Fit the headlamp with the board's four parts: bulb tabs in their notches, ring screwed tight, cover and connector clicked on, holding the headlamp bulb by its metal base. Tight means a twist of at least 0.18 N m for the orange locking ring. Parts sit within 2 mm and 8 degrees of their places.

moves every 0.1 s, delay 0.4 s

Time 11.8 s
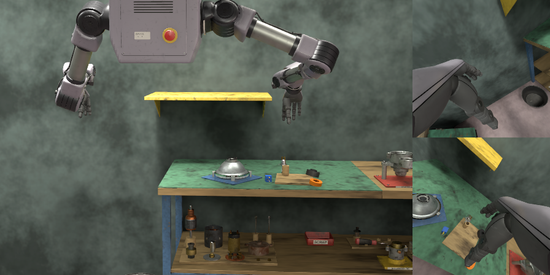C508 R587566801500600500505500600096t515488623i526605624m505606625r484606622l460602603e598502697 L365566854500600500495500400096t515512623i526395624m505394625r484394622l460398603e375540753

hold
B498498504
B494494513
B488488525
B482481538
B477475550
B472470561
B469466567
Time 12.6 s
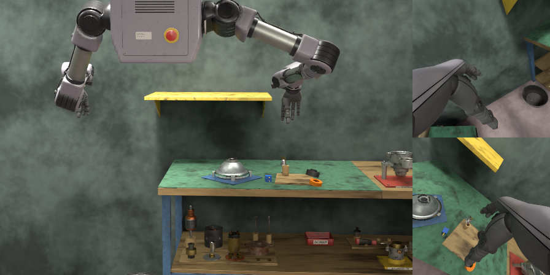C508 R586566803500600500503500600096t515488623i526605624m505606625r484606622l460602603e599502698 L362566850500600500497500400096t515512623i526395624m505394625r484394622l460398603e375540751

B466462574
B466461576
B466461578
B466461578
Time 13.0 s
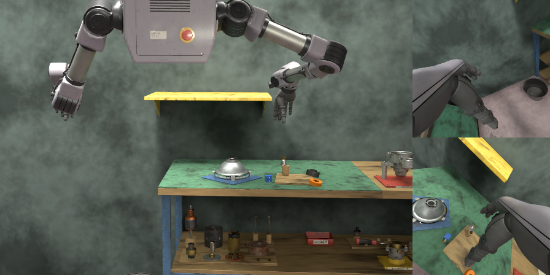C508 R579566810500600500487500599096t515488623i526605624m505606625r484606622l460602603e608502707 L351566822500600500513500401096t515512623i526395624m505394625r484394622l460398603e378540729

B467463573
B469466568
B473471559
B477475551
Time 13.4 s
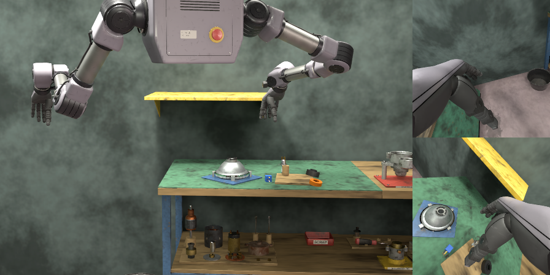C508 R568566818500600500465500594096t515488623i526605624m505606625r484606622l460602603e619502725 L343566779500600500535500406096t515512623i526395624m505394625r484394622l460398603e390540694

B482481539
B488487527
B494494513
hold
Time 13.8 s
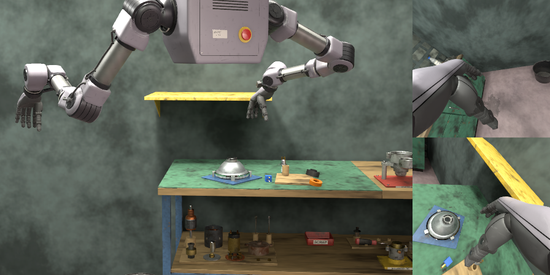C508 R557566823500600500448500585096t515488623i526605624m505606625r484606622l460602603e625502742 L344566742500600500552500415096t515512623i526395624m505394625r484394622l460398603e408540666

hold
hold
hold
hold
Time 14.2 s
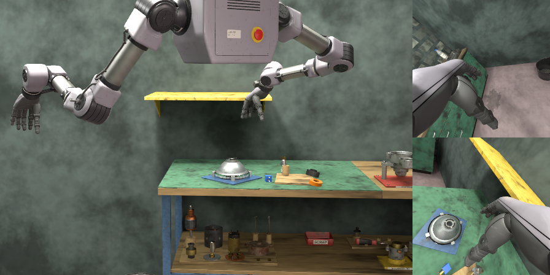C508 R553566825500600500442500582096t515488623i526605624m505606625r484606622l460602603e627502750 L346566729500600500558500418096t515512623i526395624m505394625r484394622l460398603e417540656

hold
Rr500498500
Rr502475500l502490504
Rr505445484l508461504
Rr504441458l512439482
Rr502462446l510449455
Rr500489464l504476457
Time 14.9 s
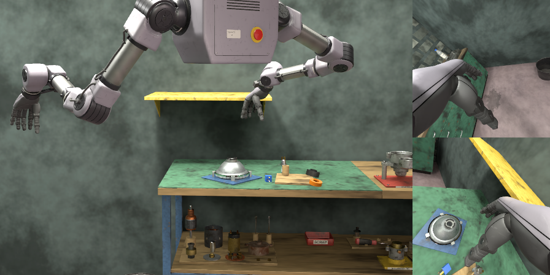C508 R553566825500600500442500582096t515488623i526605624m505606625r484606622l460602603e627502750 L346566729500600500558500418096t515512623i526395624m505394625r484394622l460398603e416540656

Rr500499484
Rr500500495l500500493
R501501500500502500500t500502501i500498501m500498500l500500496
R505505502500508500500t500505501i499495501m500494500
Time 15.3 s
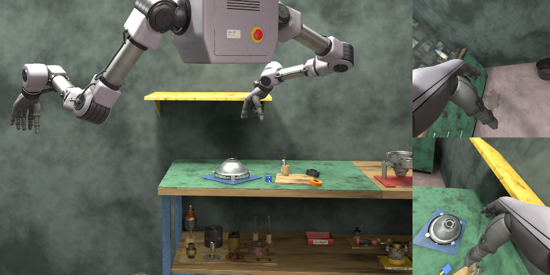C508 R553566825500600500442500582096t515488623i526605624m505606625r489541583l473540587e627502750 L346566729500600500558500418096t515512623i526395624m505394625r484394622l460398603e416540656

R509510504500516500500t500508501i499492501m500491500
R515517506500525499500t500510501i499490500m500490500
R519521507500531499500t500511500i499490500m500490500
R521523508501535499500t500511500i499490500m500489500
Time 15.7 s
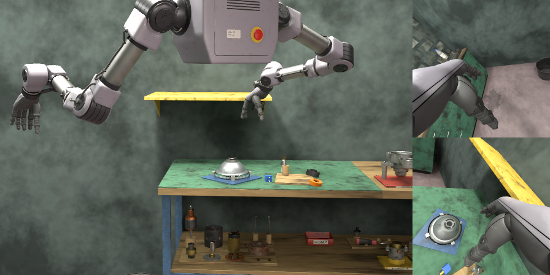C508 R553566825500600500443500582096t515488623i526605625m505606625r489540566l473537561e627503750 L346566729500600500558500418096t515512623i526395624m505394625r484394622l460398603e416540656

R522523508501537499500t500511500i499490500m500489500
R522524508500537499500t500506500i499491500m500490500
R521524509500536498500t500505500i500496500m500495500
R522524509500537498500t500504500i500497500m500497500
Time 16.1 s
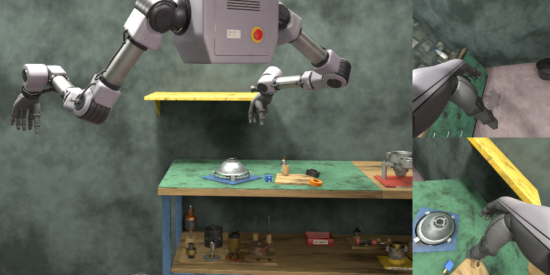C508 R559572827500600500473501596079t515500625i525593626m505594625r489540566l473537560e621519742 L346566729500600500558500418096t515512623i526395624m505394625r484394622l460398603e416540656

R522524508500538498500t500512499i500495499m500495499r500500499l500500499
R522523509500537498500t499500500i500499500m500499500r500500501
R522524510500538499500t500504500i500498500m500498500r500500501
R523524509500538499500t500496500i500502500m500502500
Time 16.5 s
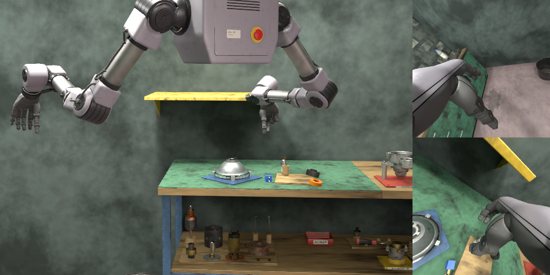C508 R568582831501600499526500597057t515509624i524582626m505582625r489540566l473537560e606536737 L346566729500600500558500418096t515512623i526395624m505394625r484394622l460398603e416540656

R523524509500537498500m500501500
R521522509500534498500
R519519508500531499500
R514513505499522499500
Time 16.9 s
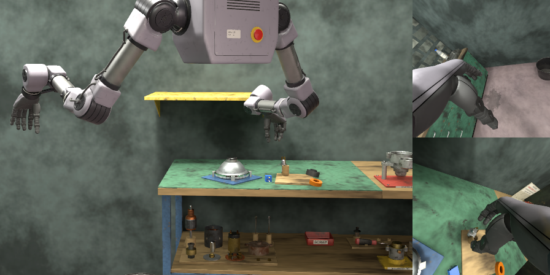C508 R577592835501600498572501569050t515515624i523580625m505580625r489540566l473537559e590544742 L346566729500600500558500418096t515512623i526395624m505394625r484394622l460398603e416540656

R509508503499513499500
R505505502500507499500
R503502501500504500500
R501501500
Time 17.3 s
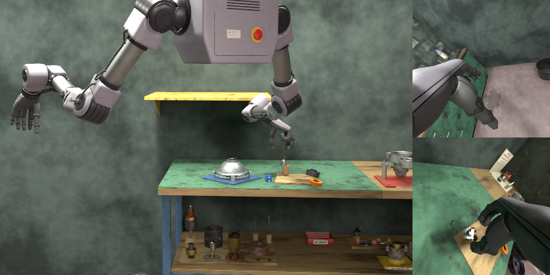C508 R586602838501600497597500526053t515513624i524581625m505581625r489540567l473537559e577542753 L346566729500600500558500418096t515512623i526395624m505394625r484394622l460398603e416540656

hold
hold
R500501500t500501500
R501508501499499500500t500504500i500496500m500496500
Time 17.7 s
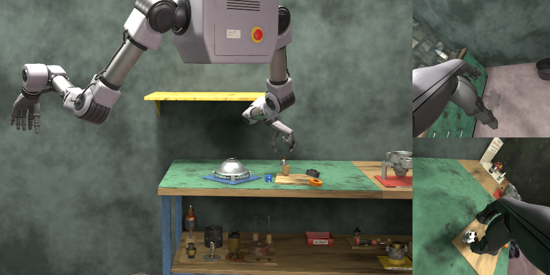C508 R589604839501600496599500513053t515513624i524581625m505581625r489540567l473537559e573540757 L346566729500600500558500418096t515512623i526395624m505394625r484394622l460398603e416540656

R501516501498497500500t500506500i500495500m500495500
R500520500i500495500
R500522499499498500500t500502500i500499500m500499500r500500499
R500518499t501509499i500496500m500496499r500500498l500500499
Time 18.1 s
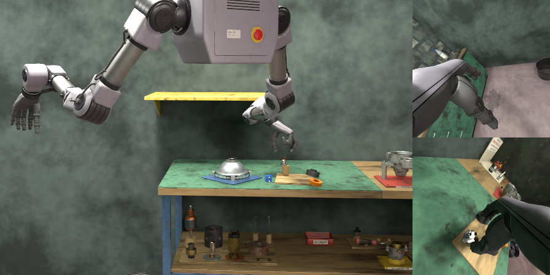C508 R589605839501600496599500512052t515513624i524581625m505581625r489540567l473537559e573540757 L346566729500600500558500418096t515512623i526395624m505394625r484394622l460398603e416540656

R500512500t500501500i500498500m500497500r500500499l500500501
R500506500t500503500i500496500m500496500l500500501
Rt499502501i500496500m500496501r500500501
R500500500i500496500m500496500
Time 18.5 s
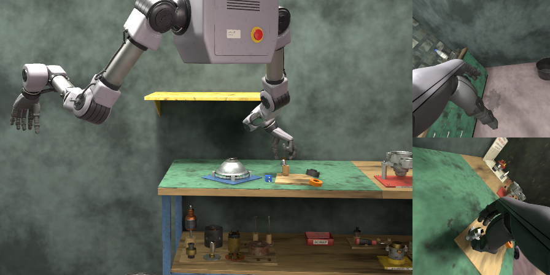C508 R589614839501600493599500516043t515518624i523576625m505576625r489540566l473537559e568540760 L346566729500600500558500418096t515512623i526395624m505394625r484394622l460398603e416540656

Rt500504500i500496500m500495500
Rt500505500i500496500m500495500
Rt500505500i500496500m500495500
Rt500504500i500496500m500495500
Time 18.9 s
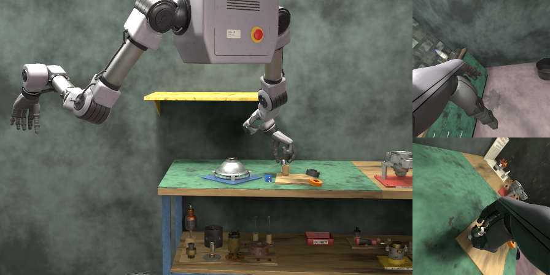C508 R589616839501600493599500516033t515523624i523571625m505571625r489540566l473537560e566539761 L346566729500600500558500418096t515512623i526395624m505394625r484394622l460398603e416540656

Rt500505500i500496500m500495500
Rt500505500i500496500m500495500
Rt500505500i500496500m500495500
Rt500499500i500501500m500495500
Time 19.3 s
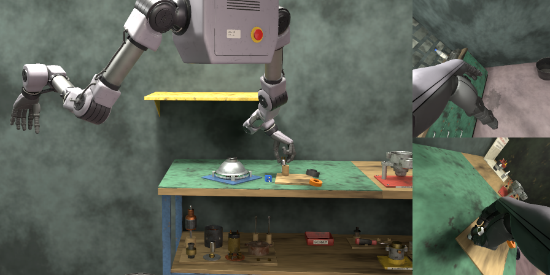C508 R589616839501600494599500516022t515528625i522566625m505565625r489540566l473537560e566539761 L346566729500600500558500418096t515512623i526395624m505394625r484394622l460398603e416540656

Rt501507498i500497499m500498499l500500499
Rt502516495i499493498m500495497r500500497l500500498
Rt502518494i499491497l500500497
R500498500t501515495r500500497
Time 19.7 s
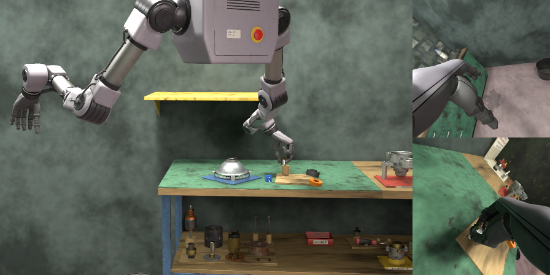C508 R589616839501600494599500516016t515531625i522564626m505560626r489540566l473537560e566539761 L346566729500600500558500418096t515512623i526395624m505394625r484394622l460398603e416540656

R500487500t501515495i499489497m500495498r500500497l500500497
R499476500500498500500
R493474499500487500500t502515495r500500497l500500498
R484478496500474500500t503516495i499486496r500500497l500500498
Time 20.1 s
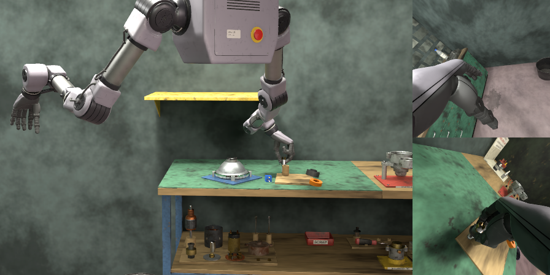C508 R589616839501600494599500516012t515534624i522565625m505558624r489540563l473537557e566539761 L346566729500600500558500418096t515512623i526395624m505394625r484394622l460398603e416540656

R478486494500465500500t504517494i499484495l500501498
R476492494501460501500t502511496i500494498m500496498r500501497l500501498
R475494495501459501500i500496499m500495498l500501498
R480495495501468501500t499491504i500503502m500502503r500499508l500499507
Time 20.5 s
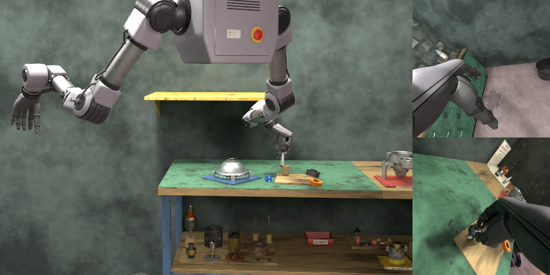C508 R587607839502600494596500528006t514538623i522564626m505553623r489540560l473537555e572541756 L346566729500600500558500418096t515512623i526395624m505394625r484394622l460398603e416540656

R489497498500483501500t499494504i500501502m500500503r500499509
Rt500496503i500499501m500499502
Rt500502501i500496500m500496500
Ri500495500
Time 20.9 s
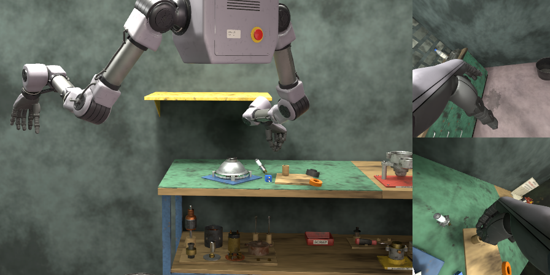C508 R577603836504600497567500575000t516546621i521556624m505552623r488541557l473538552e583546742 L346566729500600500558500418096t515512623i526395624m505394625r484394622l460398603e416540656

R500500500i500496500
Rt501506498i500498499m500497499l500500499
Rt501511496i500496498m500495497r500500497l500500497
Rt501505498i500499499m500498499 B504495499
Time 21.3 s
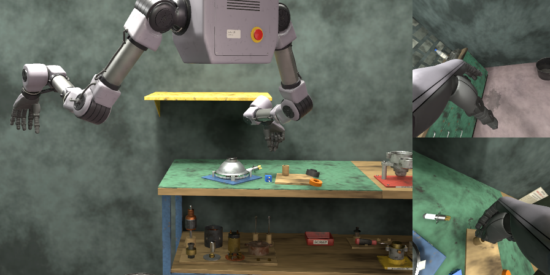C508 R575602836504600497560500580000t515542624i521555625m505551625r489540566l473537560e586546740 L346566729500600500558500418096t515512623i526395624m505394625r484394622l460398603e416540656

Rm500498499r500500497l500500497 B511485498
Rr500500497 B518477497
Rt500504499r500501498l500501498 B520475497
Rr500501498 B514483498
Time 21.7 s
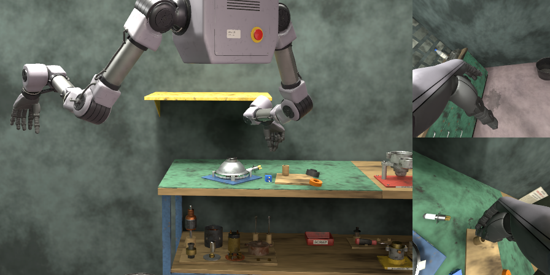C508 R575602836504600497560500580000t515543624i521553625m505550625r489540564l473537558e586546740 L346566729500600500558500418096t515512623i526395624m505394625r484394622l460398603e416540656

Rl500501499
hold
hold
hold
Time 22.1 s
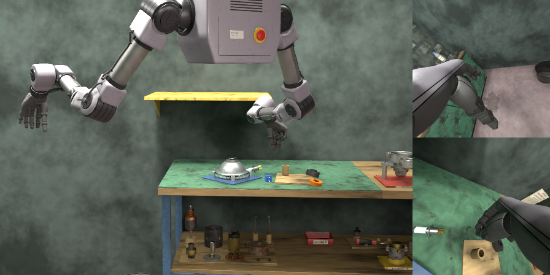C508 R580602847504600497561500579000t515543624i521554625m505550625r489541561l473538555e589546749 L350566742500600500557500418096t515512623i526395624m505394625r484394622l460398603e419540666

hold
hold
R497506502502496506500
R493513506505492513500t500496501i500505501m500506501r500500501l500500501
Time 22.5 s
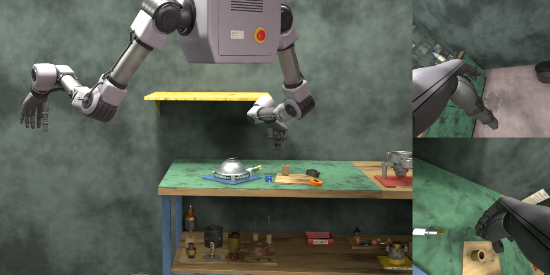C508 R580602847504600497561500579000t515543624i521554625m505550625r488541560l473538555e590546751 L350566742500600500557500418096t515512623i526395624m505394625r484394622l460398603e420540669

R489521508506489521500t500481501i502518501m500520501r500499504l500499503
R486526510507486527500t500471500i502521500m500525500r500499505l500499504
R485527511506485529500t500475499i502521499m500524499r500499504l500499504
R487525511504485528500t500485499l500500502
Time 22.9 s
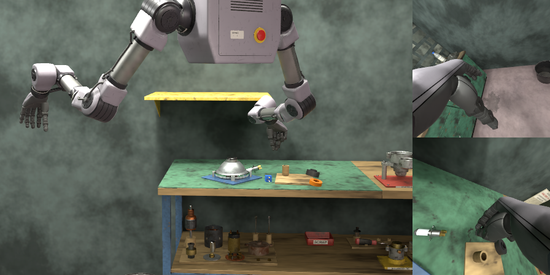C508 R579604848498600499558502582000t515543624i521554625m505550625r488541560l473538555e591546751 L350566742500600500557500418096t515512623i526395624m505394625r484394622l460398603e420540668

R490517510503489521500r500500501
R495510507503494513500i500502500m500502500
R497506504501497508500
R498503502500499504500
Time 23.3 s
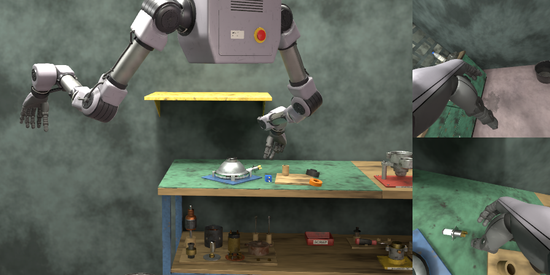C508 R572615852462592502537514592046t515516624i523577625m505577625r489540565l473537559e597543750 L350566742500600500557500418096t515512623i526395624m505394625r484394622l460398603e420540668

R499501501
hold
hold
hold
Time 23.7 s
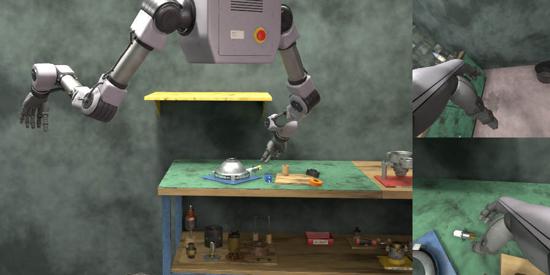C508 R569618855446584500526517595053t515513624i524581625m505581625r489540566l473537559e596541756 L350566742500600500557500418096t515512623i526395624m505394625r484394622l460398603e420540668

R495506499500499501500t500503500i500498500m500499500
R490513498t500506500i500495500m500495500
R486518499
R487518500t500505500i500495500m500496500
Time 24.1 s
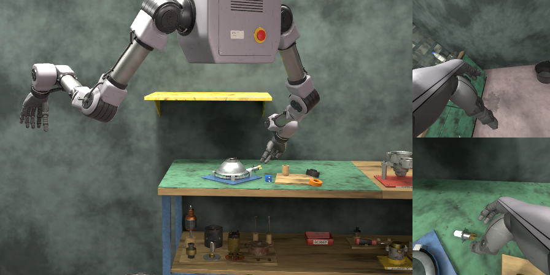C508 R569619855445584500526517595053t515513624i524581625m505581625r489540566l473537559e595541756 L350566742500600500557500418096t515512623i526395624m505394625r484394622l460398603e420540668

R490515500t500504500i500496500m500496500
R494510500t500504500i500496500m500496500
R497505500t500504500i500496500m500496500
Rt500504500i500496500m500496500
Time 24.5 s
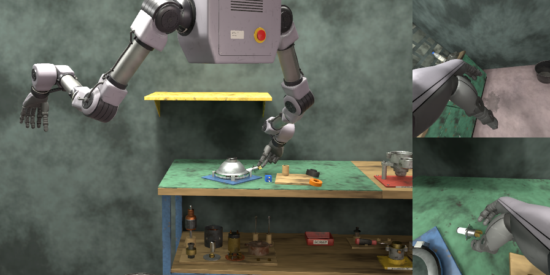C508 R564624854444583499525517595044t515518624i523576625m505577625r489540566l473537559e591543757 L350566742500600500557500418096t515512623i526395624m505394625r484394622l460398603e420540668

R500500500501500500500t500504500i500496500m500496500
Rt500504500i500496500m500496500
R500500500t500504500i500496500m500496500
Rt500504500i500496500m500496500
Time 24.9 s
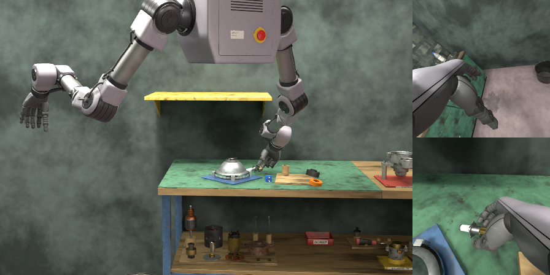C508 R562628854444583500525517595034t515522624i523571625m505572625r489540566l473537559e585543760 L350566742500600500557500418096t515512623i526395624m505394625r484394622l460398603e420540668

Rt500504500i500496500m500496500
Rt500504500i500496500m500496500
Rt500504500i500496500m500496500
Rt500499500i500501500m500496500
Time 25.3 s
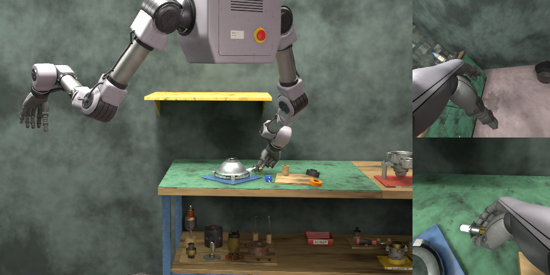C508 R562628854444583500525517595025t515527624i522566625m505567625r489540566l473537559e585544759 L350566742500600500557500418096t515512623i526395624m505394625r484394622l460398603e420540668

Rt500499500i500501500m500496501
Rm500496501
Rm500495500
Rm500494500
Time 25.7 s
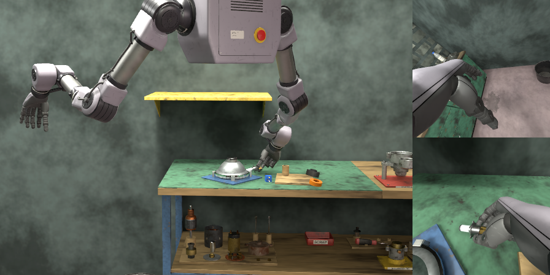C508 R562628854444583500525517595018t515530625i522564626m505562625r489540566l473537559e585544759 L350566742500600500557500418096t515512623i526395624m505394625r484394622l460398603e420540668

Rm500493499
Rt500503499i500499500m500499499
Rt501510498i500495499m500497498r500500499l500500499
Rt501512497i499494499m500497498r500500497l500500497
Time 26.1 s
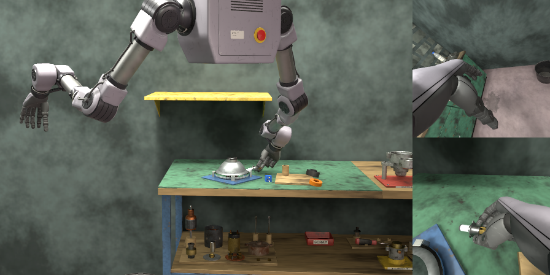C508 R562628854444583500525517595017t515528625i522565625m505557626r489540566l473537559e585544759 L350566742500600500557500418096t515512623i526395624m505394625r484394622l460398603e420540668

hold
Ri500494498r500500497
Rt500504499i500497499m500498499r500500497l500500498
Rt500502500m500499500l500500498
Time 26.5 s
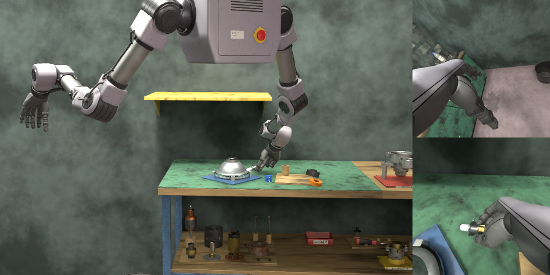C508 R562628854444583500525517595010t515533624i522563625m505553625r489540565l473537559e585544759 L350566742500600500557500418096t515512623i526395624m505394625r484394622l460398603e420540668

Rt500495501i500504501m500506501r500500499l500500499
Rt499484502i501513501m500518502r500500503l500500502
Rt499477502i502518501m500525501r500500505l500500504
Rm500520501l500500504
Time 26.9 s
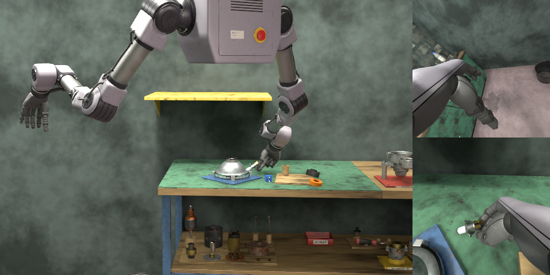C508 R562628854444583500525517595000t516541622i521558624m505550623r489540561l473537556e585544759 L350566742500600500557500418096t515512623i526395624m505394625r484394622l460398603e420540668

Rm500511500
Rt500496500i500503500r500500501
hold
hold
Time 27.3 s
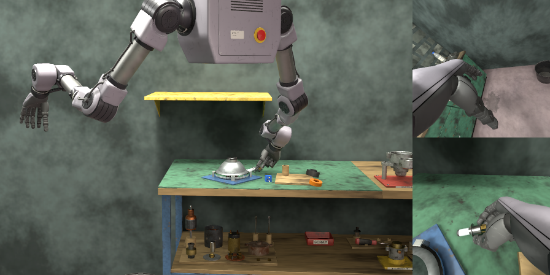C508 R562628854444583500525517595032t515524624i523572625m505570625r489540564l473537558e585544759 L350566742500600500557500418096t515512623i526395624m505394625r484394622l460398603e420540668

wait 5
R501499500
hold
R501499500
R501499500
R501499500
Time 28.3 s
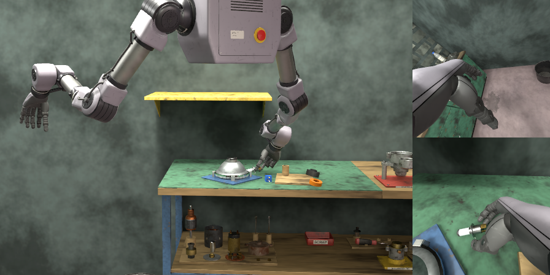C508 R562628854444583500525517595044t515517624i523577625m505576625r489540566l473537559e585544759 L350566742500600500557500418096t515512623i526395624m505394625r484394622l460398603e420540668

hold
hold
hold
hold
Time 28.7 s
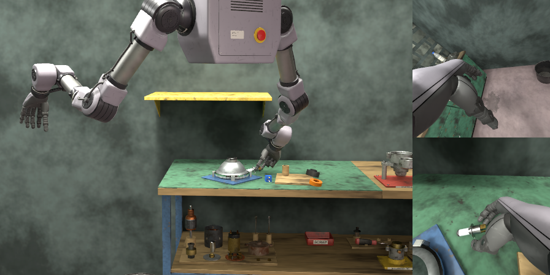C508 R562627854444583500525517595044t515517624i523577625m505577625r489540566l473537559e586543759 L350566742500600500557500418096t515512623i526395624m505394625r484394622l460398603e420540668

hold
R500500501502494497500
R499499502504489495500
R498499503505486494500
R498499503506484493500
R499500502506483492500
R499500502506484493500
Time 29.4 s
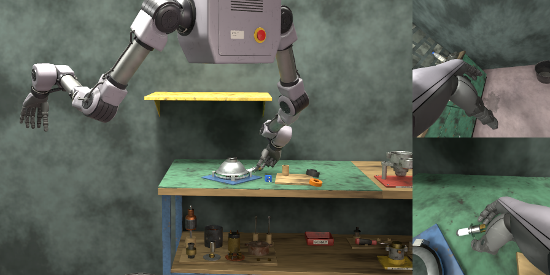C508 R563627854446584499523515596044t515517624i523577625m505577625r489540566l473537559e586543759 L350566742500600500557500418096t515512623i526395624m505394625r484394622l460398603e420540668

R499500502505486494500
R499500501504489495500
R499499501502494497500
hold
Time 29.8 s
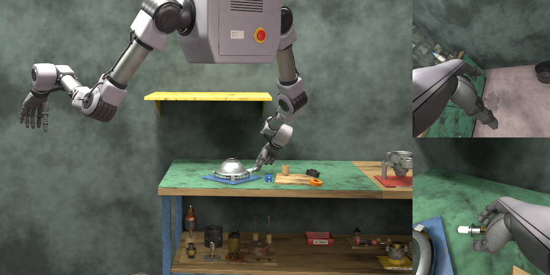C508 R562627855455589495501506600044t515517624i523577625m505577625r489540566l473537559e585542763 L350566742500600500557500418096t515512623i526395624m505394625r484394622l460398603e420540668

hold
Rt500502500i500499500m500499500
Rt500506500i500496500m500495500
Rt500505500
